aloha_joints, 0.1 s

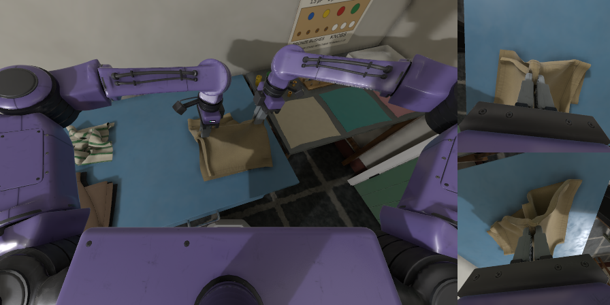R joints 112 37 63 97 -38 -80 -34, 505 -104 958, -7 23 -97, -96 -29 0, 10. L joints 105 25 76 100 -40 -115 37, 448 83 958, -8 23 -97, 96 29 -1, 10. Torso joints 736. Base. Head 0 62. Camera 115 0 1433, 47 0 -88, 0 -100 0
[1.826, 0.435, 1.320, 1.749, -0.694, -2.006, 0.650, 0.10, 1.963, 0.645, 1.107, 1.692, -0.669, -1.400, -0.599, 0.10, 0.736, 0.000, 0.000, 0.000, 0.000, 1.081]

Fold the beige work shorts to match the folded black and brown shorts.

[1.862, 0.433, 1.318, 1.744, -0.649, -2.024, 0.651, 0.06, 1.988, 0.643, 1.111, 1.686, -0.635, -1.429, -0.593, 0.06, 0.736, 0.000, 0.000, 0.000, -0.001, 1.081]
